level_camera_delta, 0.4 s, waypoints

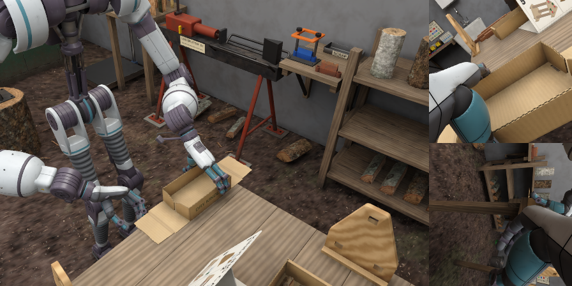R -269 1005 842, 59 61 -53, 67 0 74, 38, tips 22 28 153, 29 86 155, 6 86 155. L -24 950 977, 9 99 -9, -74 13 67, 119, tips 21 39 135, 30 -155 135, 6 -148 142. Base. Camera 1772, 1 62 79, 100 -1 0

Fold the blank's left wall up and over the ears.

R504502498500500500492t500506499i500496499m500497499 L502505501500500500500t500498501i500504502m500500500 B500500501
